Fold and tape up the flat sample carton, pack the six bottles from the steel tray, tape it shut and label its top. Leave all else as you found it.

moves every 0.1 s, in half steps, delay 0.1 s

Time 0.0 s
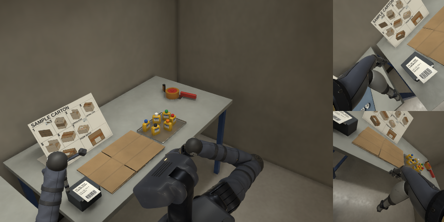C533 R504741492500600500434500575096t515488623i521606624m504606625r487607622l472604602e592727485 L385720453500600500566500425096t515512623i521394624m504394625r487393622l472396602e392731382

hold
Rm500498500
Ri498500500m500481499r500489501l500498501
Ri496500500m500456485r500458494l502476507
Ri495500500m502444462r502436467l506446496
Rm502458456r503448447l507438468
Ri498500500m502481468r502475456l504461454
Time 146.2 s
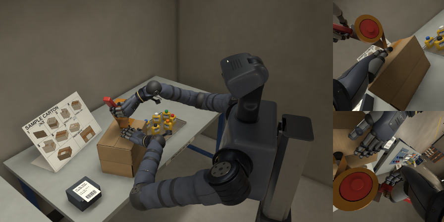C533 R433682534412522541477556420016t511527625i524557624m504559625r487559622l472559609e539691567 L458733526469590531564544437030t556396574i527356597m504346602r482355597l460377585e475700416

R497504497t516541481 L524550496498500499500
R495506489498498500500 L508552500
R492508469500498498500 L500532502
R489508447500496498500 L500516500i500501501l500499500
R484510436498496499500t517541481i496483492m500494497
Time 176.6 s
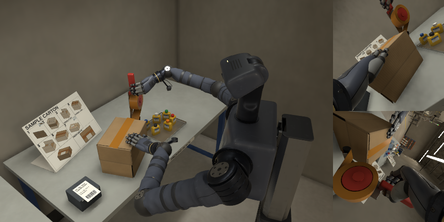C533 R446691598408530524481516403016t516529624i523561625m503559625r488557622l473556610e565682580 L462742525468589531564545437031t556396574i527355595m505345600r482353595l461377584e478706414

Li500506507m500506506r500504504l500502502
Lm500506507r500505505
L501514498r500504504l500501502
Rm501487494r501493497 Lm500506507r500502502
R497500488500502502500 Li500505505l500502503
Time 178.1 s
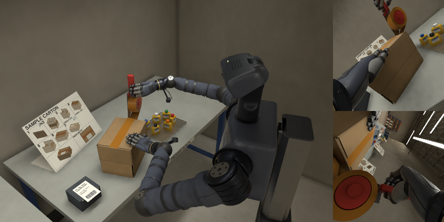C533 R446690588407524528467481408016t508524624i522553623m504557625r488560623l473562611e573689578 L462742525467589532564546438030t556396574i527357597m504346602r482355597l460377586e479706414

R496486493484502504500t511544483i499496498e498518492 Lm501506505l500501501
R496478493492500502500t513544482i500498499m500494497l499490497 Li500506507m501506506
R498476492496500501500t514545482i500499499l498490497
R498474492498500500500t515545482l497490498 Lm501507508
R496474491l497491498 Lr501504504
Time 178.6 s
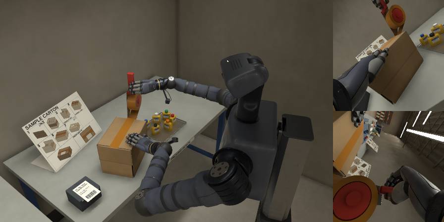C533 R446686588407524529465470411016t506522624i520551622m504556624r488560623l474564610e573691577 L462742525467589532564546438030t556396574i527356597m504347601r482355597l460377585e479706414

R496480491496498501500t516545481l496491498 Lm501507507
R496490493t517546481
Ri500499500l495491498 Lr501504505
Rt518546481 Li500506506
Rt518546480r500491496 Lm501507508l501500500
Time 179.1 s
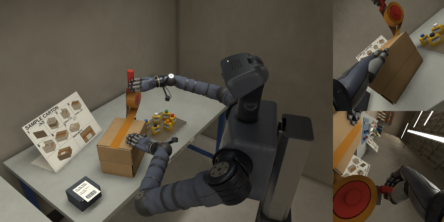C533 R445682587407524529465472411017t508522624i520552622m504556624r488560623l474563610e573689578 L462742525467589532564546438030t556396574i526357597m504347602r482355597l460378586e479706414

R498494490496500501500t519546480l494491498 Lr501504504
R494490485498498500500l494492499
R493486481500498500500t519547479l493492499 Lm501507507
R493488479500498500500t519547479l493493499 L501518498i501505506r502503504
R492488477502498500500t520547479l492494499
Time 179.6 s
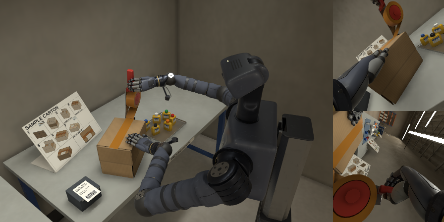C533 R445681586407523530465475410017t509522625i520552622m504556624r488560622l473563610e573688579 L462742525467589532564546438029t556396574i526357597m504347602r482356598l461377585e479707414

R492492475502498500500 Lm502506507l499500500
R494492475502498500500 Li501504505r502503504
R494496475501498498500t520547478l491495499 Li502504505m503507507r502503503
R493498473504498499500 Li502505505m503507507r502504504
R491500473504498499500 Li502506506r503506505
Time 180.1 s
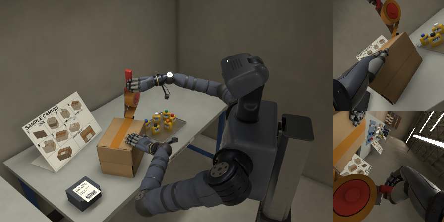C533 R444679582408522531465484408017t510522625i520552623m504556624r488560622l473563611e572684580 L462742525467589532564546439030t556396574i526356597m504346602r482355597l460377585e479707414

R491504473503498497500t520546479e497488503 Li501505505r502504504
R492508475503498495500e497488503 Li501505504
R492510475505498495500l491494498e497490503 Li501505505r502504504
R491510473505498497500e494494501 Lr502504504
R489510474505496497500e494494501 Li501506506
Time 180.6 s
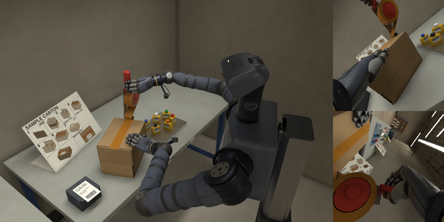C533 R443677577408521534465495407017t511523624i521554623m504557625r488560622l472563611e572680581 L462742525467589532564546439030t556396574i527357597m504347602r483355597l460377585e479706414

R490510476505496497500 Li501505505r501503504
R490510476505498497500
R492510475505498497500 Li501506506r501504505
R492510475505498497500l492495499
R492510475505498497500 Ll501500500
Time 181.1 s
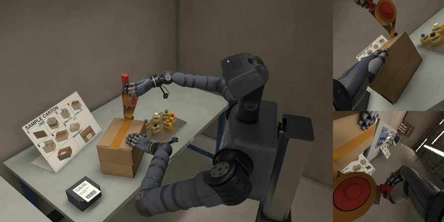C533 R442677572409520535465508406017t512523625i521554623m504557625r488560622l472562610e571677582 L462742525467589532564546439030t556396574i527357597m504347602r483355597l460377585e479707414

R491510473505496497500 Li500506506
R490510476507496496500
R490510476507498496500 Li500506507
R492510475507498496500
R492510475507498496500 Lr501504504l499500500
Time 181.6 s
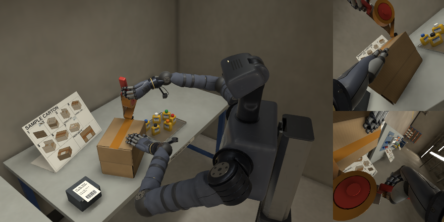C533 R441678567409518537467520408017t513524624i521555623m504557625r488560622l472562610e568675582 L462742525467589532564546439030t556396574i527357597m504347602r483355597l461377585e479707414

R492510477507498496500 Li500506506
R492510477509498496500
R493510479513498495500
R492510477513496495500l494495499 Lr500504504
R492510477515496494500i499494498
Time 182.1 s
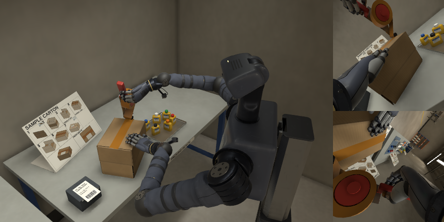C533 R440679562409517539469535412017t514525624i521556624m504558625r488560622l471562610e565675582 L462742525467589532564546439030t556396574i527357597m504347602r483355597l460377585e479707414

R492510477513498495500 Li501505505
R491512473511498495500l496496499 Lr501504505
R489514464507498496500i500491497m500491496l497496499
R487518456501500496500t511540480i500486494m500489495l501496499
R483510451500500498500t500533484i500472489m501486494r500498500l506496499 Li500505506
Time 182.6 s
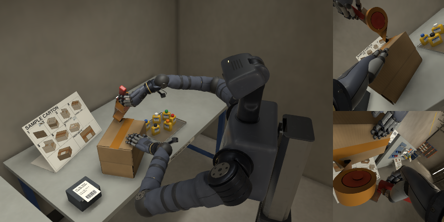C533 R439680554409515539473549417012t527535622i520566627m504559625r488555620l467558609e559675580 L462742525467589532564546438030t556396574i527357597m505347602r483355597l460377585e479706414

R487502450t487522491i501469489m501493498l506496499
R489502449t481517494i501475492m500497500
R488502445502500500500
R486504444504500499500t482522490r500499500 Li500505505
R484506446e458504482 Lr500504504
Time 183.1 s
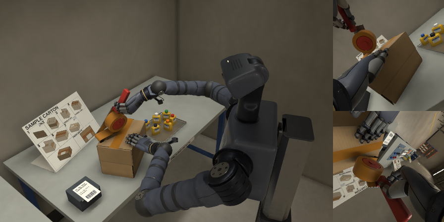C533 R435681540409516539473549417000t540542619i521563626m504547622r488553620l473553608e550679577 L462742525467589532564546438030t556396574i527357597m504347602r482355598l460377585e479706414

R485506442504500499500t483524489i499476491r500498500 Lm502506506
R487506439504500499500t483525488i499475490
R486508437504500499500
R486504437504500499500t485525487m501498498r500498499
R484502438506500500500t485524488m501495497
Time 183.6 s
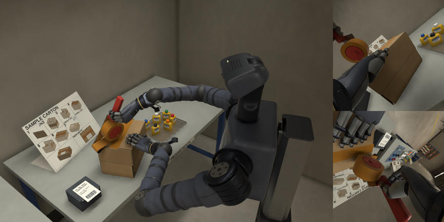C533 R432683524410515540473552419000t538544619i517564626m504549623r488551620l473553608e539682571 L462742525467589532564546438030t556396574i527357597m504347602r482355597l460377585e479706414

R486504437 Lm502506507
R486506437504500501500
R484508438506500500500
R484510438508500498500 Lr501504505
R487510439506500499500
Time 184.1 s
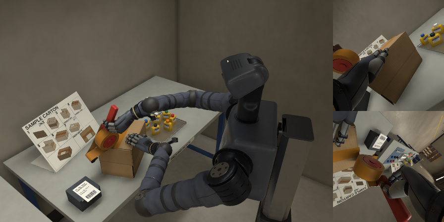C533 R428685506410513541473556422000t538544619i516565626m504549623r488549619l473553608e526685561 L462742525467589532564546438030t556396574i527357597m504346602r482355597l460377585e479706414

R487510439506500500500
R487510439508500500500 Lm502506506
R487508441508500500500 Lr500503504
R488508452506500500500
R490508461506500499500 Lm502507507r500503503
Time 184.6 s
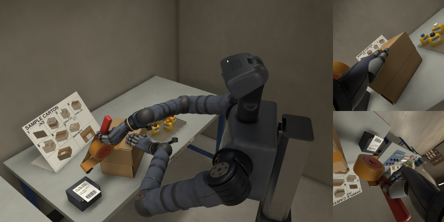C533 R424687490410511542473561426000t538544619i516565626m504549623r488549619l473553608e515686549 L462742525467589532564546438030t556396574i527357597m504346602r482355597l460377585e479706414

R493506471506500499500 Li501505506r500504504
R495504481 Lr501505505
R498502492 Lr501503503
Li501504504m502506506
Li500505505r500503502
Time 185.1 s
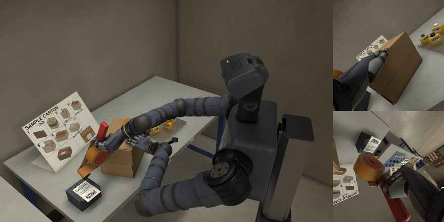C533 R423689482410510542473564428000t538544619i516565626m504549623r488549619l473553608e511686542 L462741525467589532564546438029t556396574i527357598m505347602r483356599l460377585e479706414

Lr500503502
Li500504504r500503502
R499500502 Lr500502501
R499502504 Lr500501500
Li500504504m501505506r500500499
Lr500500498
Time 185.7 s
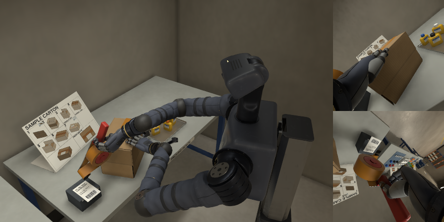C533 R423689483410510542473564428000t538544619i516565626m504549623r488549619l473553608e511686543 L462741525467589532564546438029t556396574i527357597m505347602r482355598l460377585e479706414

Li500504504m501505506r500499497
Lr500499497
R499494502500502500500 L500516500m502505505r500498495
R498472500495512497500 L500508500492500494500r500497494
R496446499488520493500i504474490m501494496 L502498500494498493500r500497494
R497432497485524491500 L502492500495496495500m502506506r499496493
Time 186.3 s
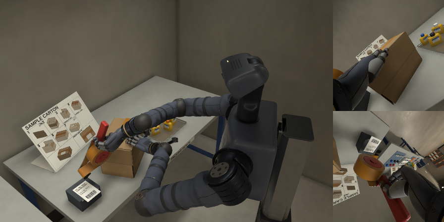C533 R423687483412512545471563428000t538544619i516565626m504549623r488549619l473553608e510685541 L462742525467589531564545438030t556396574i527356596m504346601r482354596l460377585e479706414

R498432500485526489500 L501488498r500498497
R500436506483528490500t484526487i499475491 L502488491497498497500m500504504r500500499
R500446515483528492500 L502490485i500502502m500503504
R500458523485526491500 L504494483i500498498m499501501r500499499
R500470531485526489500t485527487m500491495 L505496480i500496496m499498498r500499498
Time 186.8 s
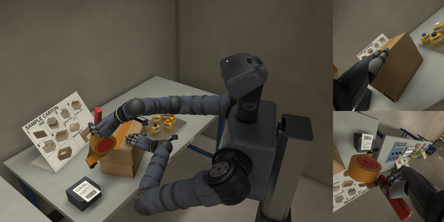C533 R422671485426528562459555427001t539542619i522566627m505551623r488549619l473553608e502675533 L462739523469590529567543439026t556396574i527361601m506351606r483355597l460377585e478706414

R500478541485526489500 L505496480m499496496r500498498
R500486549485526491500 L505496480m499496495e492494484
R500488556485526491500e501476514 L505498478r500501501
R500492556485526489500e506466525 L505498478
R500492556483526490500e506462525 L505496480m500499499
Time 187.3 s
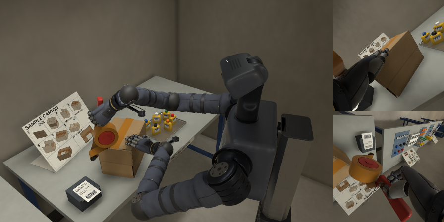C533 R423667497446543572447549431001t539542619i521565627m505550623r488549619l473553608e501670532 L464738518469591529567543439029t556396574i527357597m505348603r482354596l460377585e476705409

R500492556483526490500e508464525 L505496480
R500490556485526489500e507462521 L505500480
R500490558485526489500e507462519 L504502483
R500490556483526490500e506474515 L503504489
R500490558483526492500t486526487m500493495 L503506495
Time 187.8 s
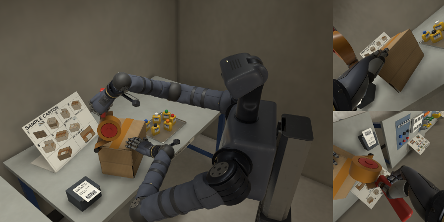C533 R423666512469558575436545438001t539542619i521565627m505550623r488549619l473553608e503660539 L465738512469591529567542439030t556396574i527357597m505347602r483355597l460377585e476706404

R500492556483526490500 L501510498
R498492558483526490500 L501512498
R498492556485526489500 L502514500
R500490556485526489500t487527487m501495497 L500512500
R500490556483526490500 L500512500
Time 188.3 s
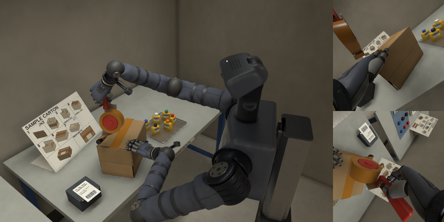C533 R423665528493571570426543449000t539542619i521565627m504549622r488549619l473553608e504656540 L465741512469591529567542439030t556396574i527357597m505346601r483355597l460377585e477707404

R500492556485524491500 L502514500m500501501r500501501
R499494535490516494500 Lm500502502
Lm500502503
Li500502503r500503503
Li500503503
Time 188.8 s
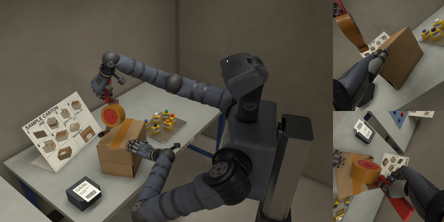C533 R424664539509578562420543457000t540543619i521565627m505549622r488549619l473553608e504651538 L465742512468590530566544440031t556396574i527355595m504345599r482354595l460377585e477708403

Li500503504m500503504r500503504l501501501
Li500502503
R502498500 Li500503504
Li500504504m500502502r501504504
R502498500 Li500505505r501503504
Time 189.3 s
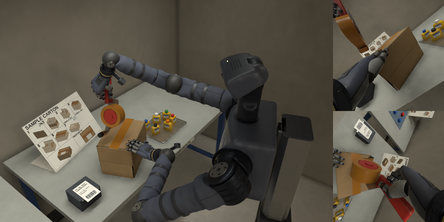C533 R424664538508578562420543457000t540543619i521565627m505549622r488549619l473553608e504651538 L465742512467590530566544440031t556396574i527355596m504345600r482354596l460377585e477708403

Li500503503m500502502r501504504
Li500503503m501504504
Lm501504505
R501506506494502501500t487526486
R506520515485504508500 Li500503504m500504505l500499500
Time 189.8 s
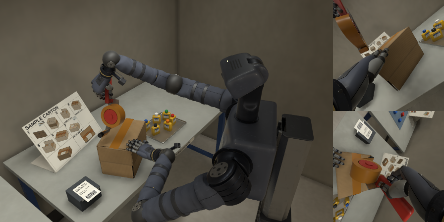C533 R424664538508578562420543457000t540543619i521565627m505549622r488549619l473553608e504652539 L465741512467590530566545440030t556396574i527356596m504346601r482355597l460378585e477708403

R508532523480508511500 Lm500504504r500503504
R509534529478508512500 Lm500503503
R507534527479508514500 Lm500504504l500500499
R508534525479508514500 Li500503503r500504504l500499498
R511536528476506512500 Lr500503504l500500499
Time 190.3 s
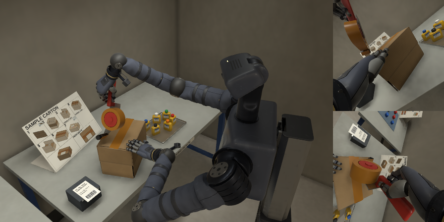C533 R426672544503587549414528457000t540543619i521565627m505549621r488549619l473553608e509662548 L465741512467589530566545440030t556396574i527356597m504346601r482355597l460377585e477708403

R516534539472504513500 Ll500500501
R520534547470502514500 Li500503503
R523534550469500514500 Lm500504505r500503503
R522538548469500514500 Lr500504504l499500500
R522542546468500512500e554544534 Lr501503503l500501500
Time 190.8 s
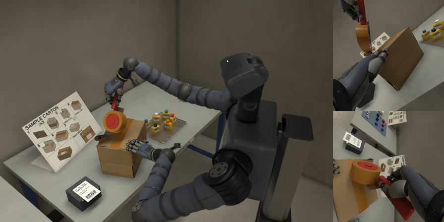C533 R430682553493596526411506455000t540543619i521565627m505548621r488549619l473553608e520675559 L465741512467589530566545440030t556396574i527357597m504346602r482355598l460377585e477708403

R521546542468500512500 Lm501504504
R519548543470500514500t488527486m500496499 Li501503503m501503503
R518552539470500514500 Lr501502501l500499499
R515554535468500512500 Lm501503503r501502501
R514556531468500512500 Li500503503r500502500
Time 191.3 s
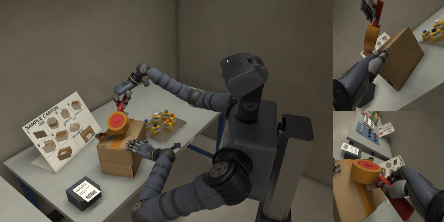C533 R435694564480598500411482457000t540542619i521565627m505548622r488549619l473553608e533687565 L465741512467589530566545440029t556396574i527358597m504347603r482356599l460378585e477708403

R514558531469500514500 Lr500501499
R513556528470500514500 Li500502503r500501499
R510550522474500511500 Lr500502500
R506546515478500510500 Li500503504m500504504r500499498
R505542511479500507500 Lr500498497
